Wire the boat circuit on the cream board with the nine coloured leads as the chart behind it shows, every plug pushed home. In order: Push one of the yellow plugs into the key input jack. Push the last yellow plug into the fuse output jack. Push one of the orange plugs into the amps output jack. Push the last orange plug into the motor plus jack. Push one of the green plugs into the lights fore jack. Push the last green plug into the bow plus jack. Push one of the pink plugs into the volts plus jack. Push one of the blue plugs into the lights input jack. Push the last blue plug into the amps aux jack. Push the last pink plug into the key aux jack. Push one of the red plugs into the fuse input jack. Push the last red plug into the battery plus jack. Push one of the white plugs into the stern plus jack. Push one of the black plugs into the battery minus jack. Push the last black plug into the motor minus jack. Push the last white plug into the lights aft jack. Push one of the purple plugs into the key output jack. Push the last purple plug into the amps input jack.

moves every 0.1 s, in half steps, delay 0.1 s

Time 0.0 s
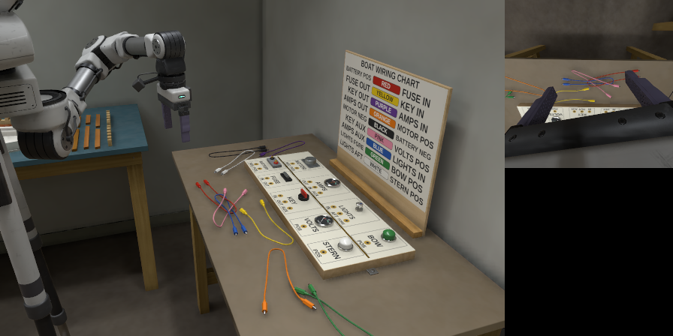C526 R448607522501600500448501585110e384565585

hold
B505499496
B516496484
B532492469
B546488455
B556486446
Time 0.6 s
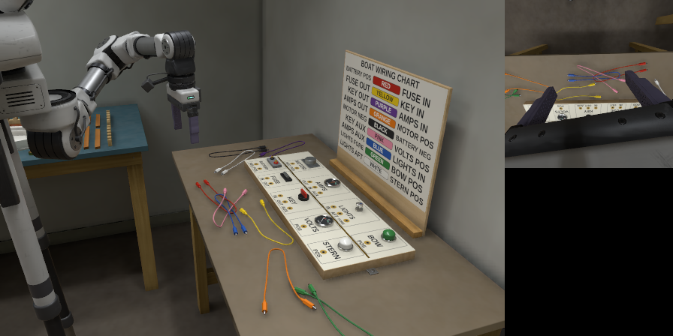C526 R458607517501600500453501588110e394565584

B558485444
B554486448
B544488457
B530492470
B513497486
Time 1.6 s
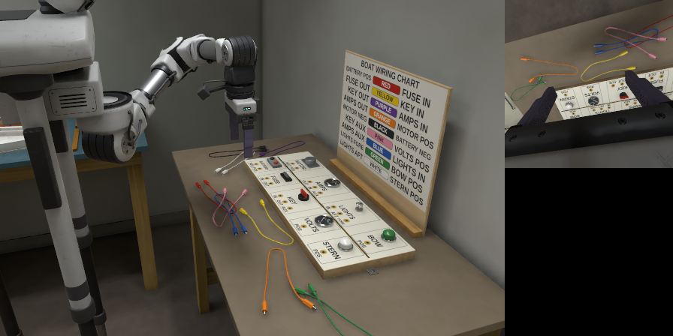C526 R491607497501600500470501595110e445565574

hold
R500498500
R500490500e500490500
R500474500e500474500
R500460500e500460500
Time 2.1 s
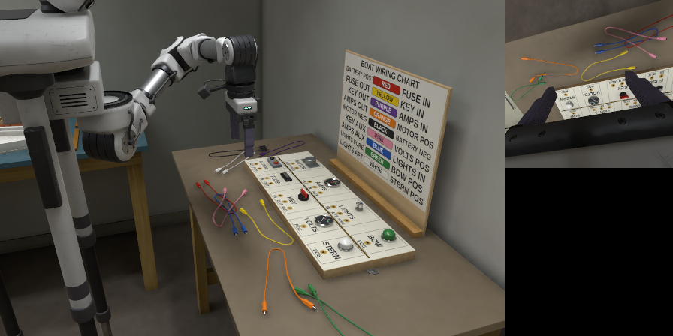C526 R492606497501600499470501595110e445565574

R500460500e500458500
R500472500e500470500
hold
hold
hold
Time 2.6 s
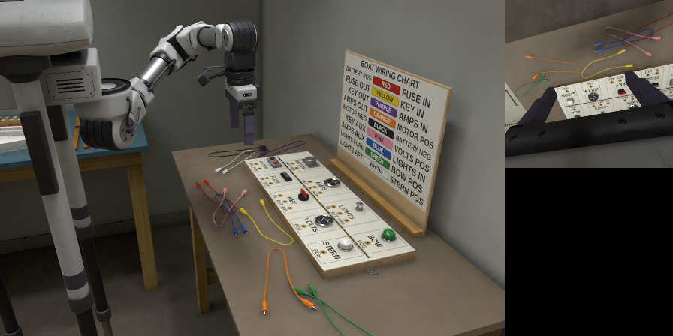C526 R492599497501600500470501595110e445557574

hold
R502502501500494500500
R503506504499484502500
R504510506497470505500
R506514512497456507460
R508520515497446507460
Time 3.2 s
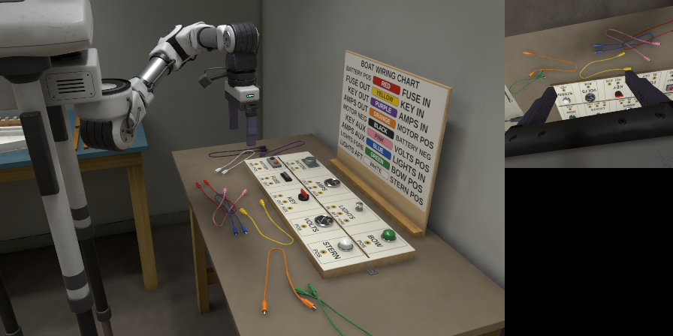C526 R492600498499600499460501592110e444556574

R510522516495438506460e491520514
R510524516492436507460e492528516
R512524517490436506460e483522516
R512524517493436505460e472502513
R510522516491434505460e466498510
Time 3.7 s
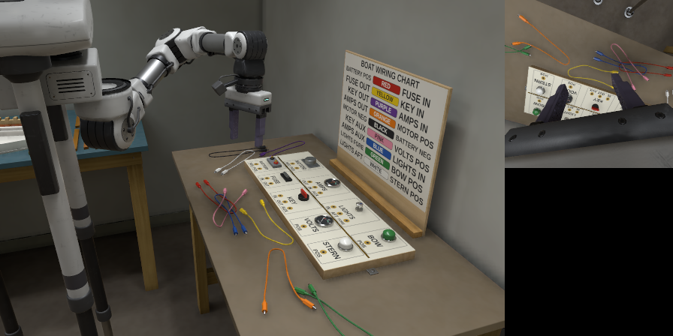C526 R495606502495599491420501560070e440559577

R511522519492434503460e470516517
R512524521490436502470e474536521
R513524519490436502500e471528519
R513524519488436501500e463512513
R511522519489436499500e455500512
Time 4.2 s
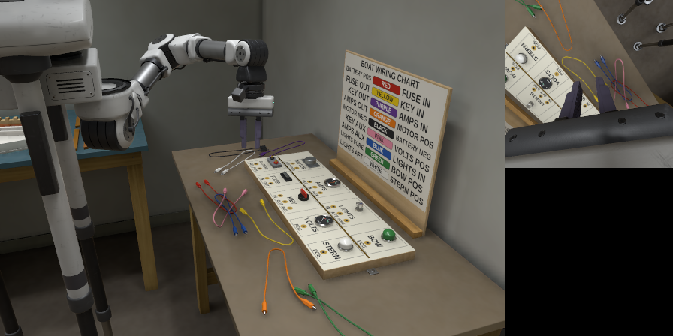C526 R497612507499598481400501508023e433564581

R510524520490436497500e453502511
R511524523493434497500e452496508
R513524524493434497500e454492504
R513522524491436496500e453486502
R510522525492436494500e453484500
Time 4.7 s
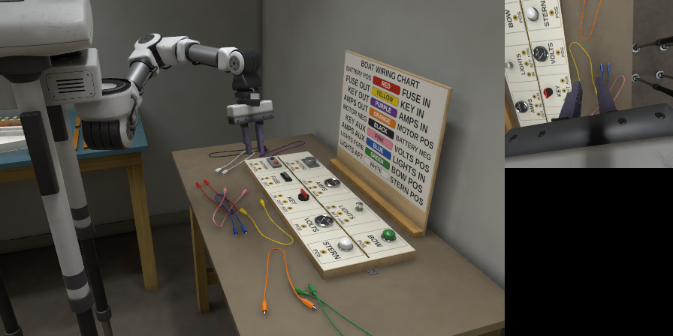C526 R500618512513596477412501453023e422563583

R510524525492434494500e460502505
R508524524495434493500e470516508
R510524525495436493500e473508505
R509524527495436491500e477490498
R508524526498434490500e485504504
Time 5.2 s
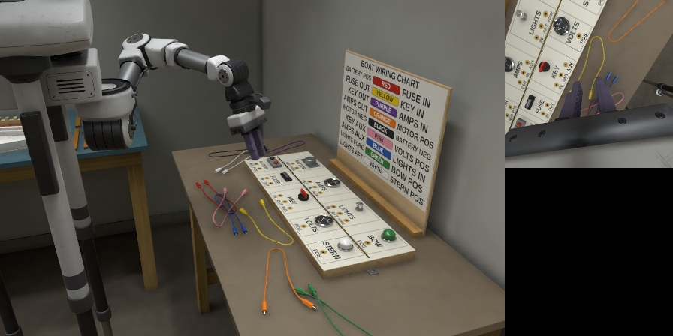C526 R503623518530594482450500413023e413563584

R508524526498434490500e496508503
R508524526498434490500e507502499
R507522528500434491500e518514504
R506522525503434490500e531518506
R506524525503434490500
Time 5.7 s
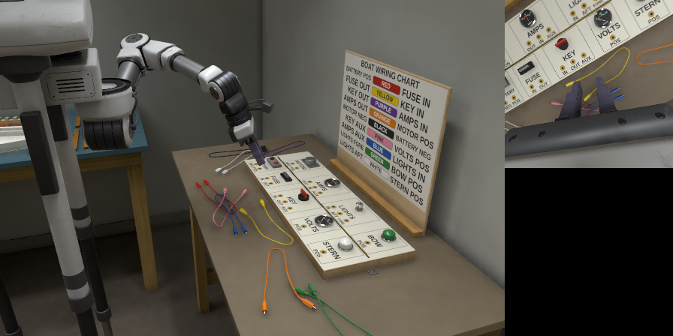C526 R505629524543590501504499400023e413564584

R506524525503434490500
R503522526504434491500
R503522526506434492500
R504522524506434492500
R504522524506434492500
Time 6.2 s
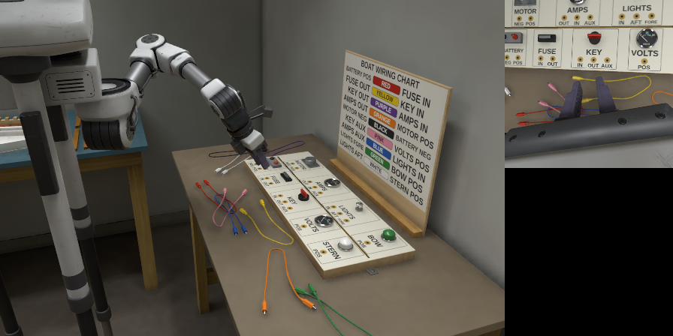C526 R506635531541587528557499418023e425563582

R502522523507434495500
R502522523509434495500
R501522521509436495500
R502524519509436495500e571508472
R502524519510436498500e567508470
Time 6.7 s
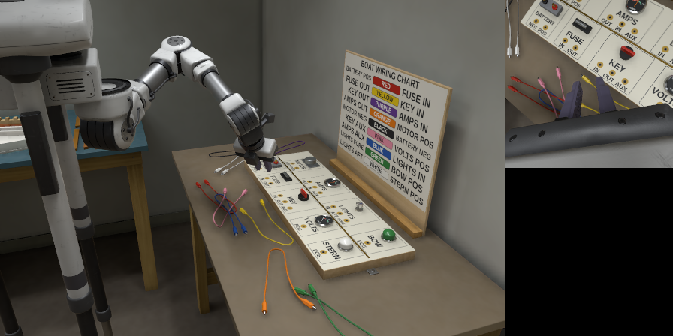C526 R507641537523583552592499461023e444565577

R502524519509436500500
R501528516509440500500
R500542513506450501500e547530480
R502558510506464501500e545516475
R501572507504480500500e535520481
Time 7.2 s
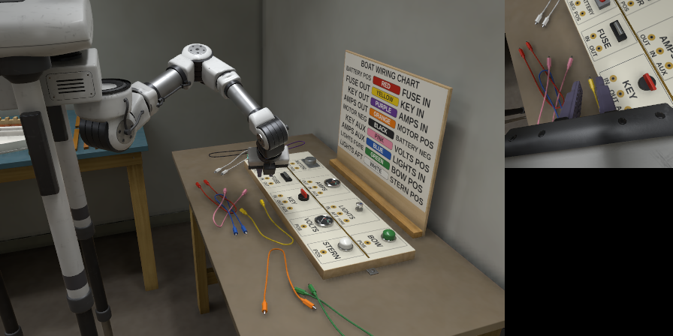C526 R507649541493578562599499512023e459570571

R501578503502492501500
R500566500500498500500
R500544500
R500520500
hold
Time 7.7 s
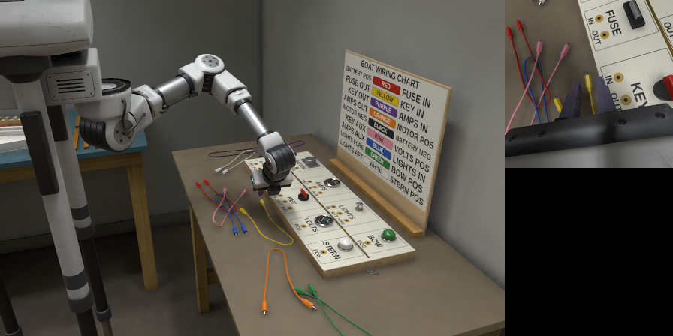C526 R507665542486577563598499522023e465577568

hold
hold
R496502503
R493504505
R488508512500502500500
R484514515
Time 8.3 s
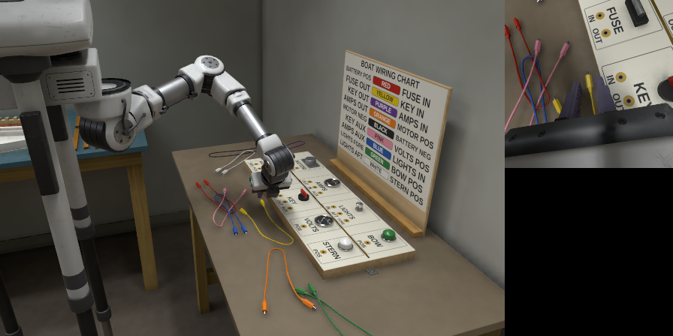C526 R506666543487577563598499522023e465578569

R486524515500502500500
R490532511
R496530505
R497524501
R500518500
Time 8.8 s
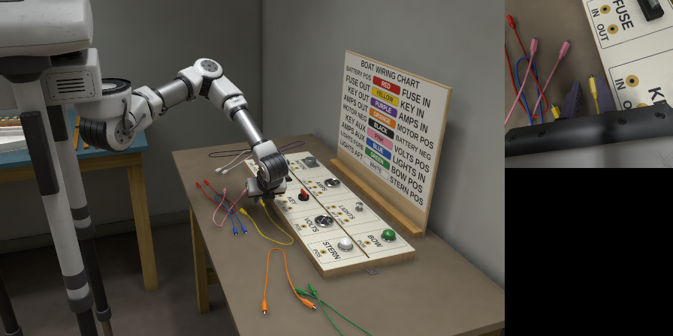C526 R504672545487577563598499520023e463580571

R500516500
R500514500
hold
R500504500
hold
R500504500500500500477
hold
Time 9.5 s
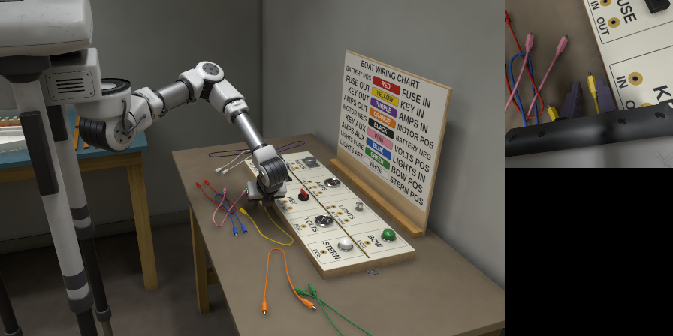C526 R504675545487577563598499520023e464582570

hold
hold
R502504501
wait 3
R503490499
R504472497498500499500
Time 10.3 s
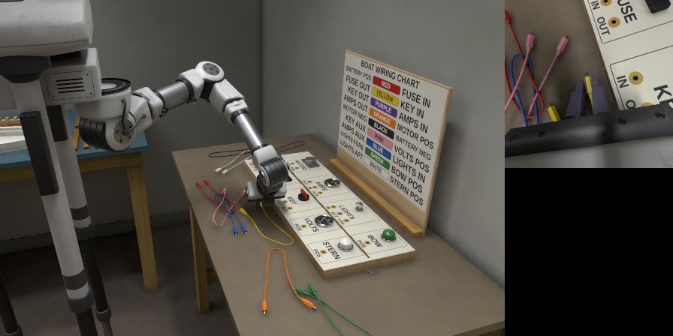C526 R504675545487577563598500521011e464582570

R503442495496500498500
R502418492494498499500
R504406487486498498500
R508406479478494496500
R515422460466492493500
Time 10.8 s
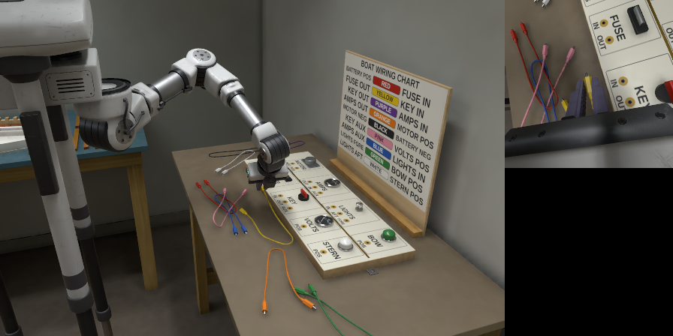C526 R505658543488581557598499522011e459573572

R526438437459490489500
R537454413455490487500
R545460397453490487500
R547464387453490487500
R547464387454490485500
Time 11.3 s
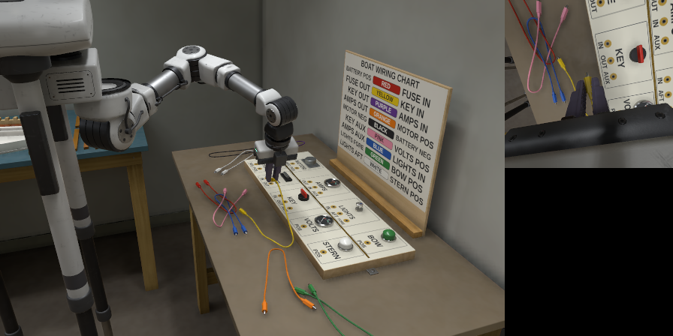C526 R513644524493597523595499530011e454571575

R545466391455488483500e518542500
R542470403453488482500e509548504
R534482443454488480500
R522496491454490480500
R506512547454490480500
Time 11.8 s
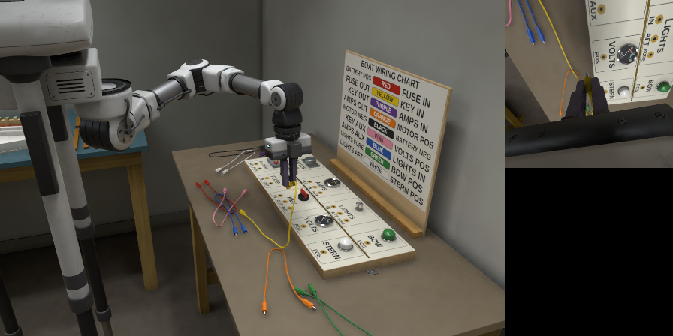C526 R523637502507599485592499540011e456580575

R495526589457490479500
R488536614458488477500
R486538622458488477500
R485538624458488477500e365622500
R487538620460490477500
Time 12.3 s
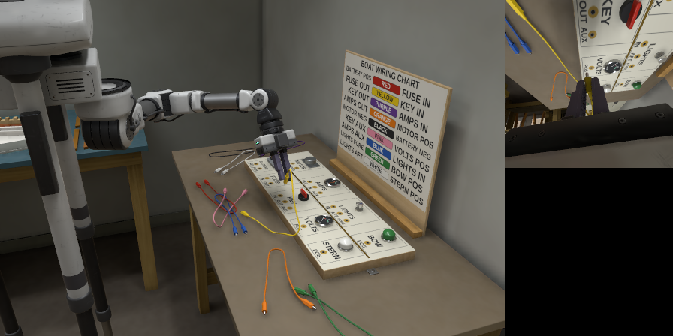C526 R521643526527583451588500548011e424605587

R488542603467492480500
R491548580475494483500
R494556550485496490500
R498560528491498496500
R499548511
